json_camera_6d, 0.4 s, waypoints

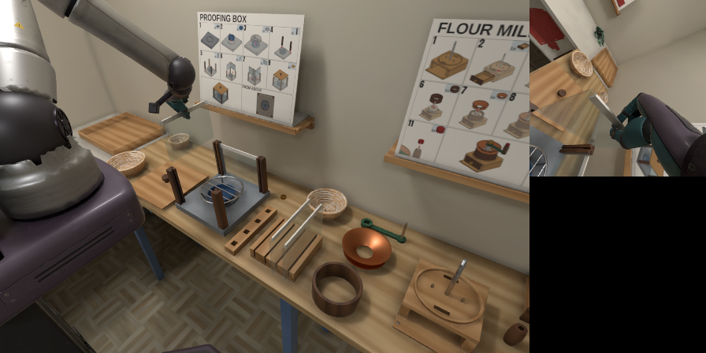R -261 -201 936, 23 46 86, -77 -45 45, 0, tips 15 38 124, 17 52 125, 6 45 63, -10 42 56, -22 42 51. Base. Camera 702, -6 -81 -59
{"arm": {"position": [-0.261, -0.201, 0.936], "rotation": [-0.593, 0.766, -0.251, -0.772, -0.451, 0.447], "gripper": 0.000, "thumb": [0.015, 0.038, 0.124], "index": [0.017, 0.052, 0.125], "middle": [0.006, 0.045, 0.063], "ring": [-0.010, 0.042, 0.056], "little": [-0.022, 0.042, 0.051]}, "base": [0.000, 0.000, 0.000]}

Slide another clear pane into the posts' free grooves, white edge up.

{"arm": {"position": [-0.262, -0.196, 0.943], "rotation": [-0.593, 0.766, -0.248, -0.772, -0.454, 0.445], "gripper": 0.000, "thumb": [0.016, 0.050, 0.120], "index": [0.018, 0.041, 0.121], "middle": [0.006, 0.045, 0.063], "ring": [-0.011, 0.042, 0.056], "little": [-0.022, 0.042, 0.050]}, "base": [0.000, 0.000, 0.000]}
